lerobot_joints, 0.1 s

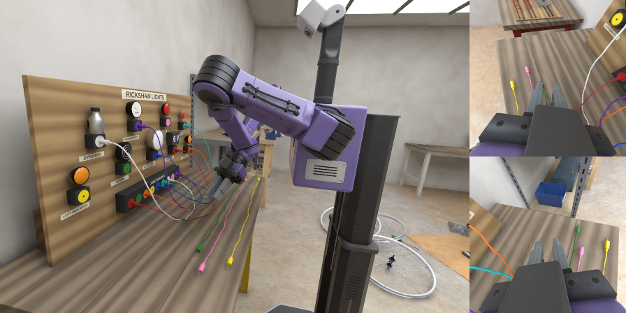R joints 136 48 20 134 23 104 -66, 427 -381 143, 34 -69 -64, -90 -44 -1, 22. L joints 116 19 55 132 34 131 -59, 365 184 157, 37 67 -64, 88 -48 0, 22. Torso joints 780. Base. Camera 192 827 435, 17 -96 -22, -98 -19 6
{"right_j1.pos": 136.4, "right_j2.pos": 47.7, "right_j3.pos": 19.7, "right_j4.pos": 133.9, "right_j5.pos": 23.3, "right_j6.pos": 103.8, "right_j7.pos": -66.4, "right_grip.pos": 23, "left_j1.pos": 115.6, "left_j2.pos": 18.8, "left_j3.pos": 55.0, "left_j4.pos": 132.4, "left_j5.pos": 33.5, "left_j6.pos": 131.3, "left_j7.pos": -59.3, "left_grip.pos": 23, "t1.pos": 779.6, "forward.pos": 0.0, "left.pos": 0.0, "turn_left.pos": 0.0}

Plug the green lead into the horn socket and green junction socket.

{"right_j1.pos": 134.5, "right_j2.pos": 51.3, "right_j3.pos": 16.3, "right_j4.pos": 130.0, "right_j5.pos": 23.9, "right_j6.pos": 106.3, "right_j7.pos": -63.5, "right_grip.pos": 23, "left_j1.pos": 111.1, "left_j2.pos": 20.8, "left_j3.pos": 53.8, "left_j4.pos": 129.8, "left_j5.pos": 35.0, "left_j6.pos": 134.3, "left_j7.pos": -53.6, "left_grip.pos": 23, "t1.pos": 780.6, "forward.pos": 0.1, "left.pos": 0.0, "turn_left.pos": 0.0}
